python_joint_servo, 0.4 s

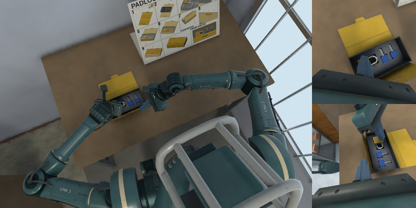R joints 72 21 -84 103 -92 55 -24, 378 104 77, -10 64 -76, 98 18 2, 0. L joints 45 64 -57 124 -126 69 32, 444 225 34, 44 -19 -88, -43 -90 -1, 0. Torso joints 395. Base. Camera 103 127 1030, 28 -8 -96, -24 -97 1
right.servo_j([1.265, 0.370, -1.465, 1.804, -1.602, 0.958, -0.420])
right.gripper.move(0.000)
left.servo_j([0.777, 1.110, -0.999, 2.171, -2.193, 1.196, 0.552])
left.gripper.move(0.000)
torso.move(0.395)
base.move(0.000, 0.000, 0.000)

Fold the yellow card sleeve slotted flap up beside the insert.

right.servo_j([1.249, 0.318, -1.448, 1.651, -1.533, 0.978, -0.543])
right.gripper.move(0.001)
left.servo_j([0.774, 1.107, -1.003, 2.164, -2.190, 1.196, 0.549])
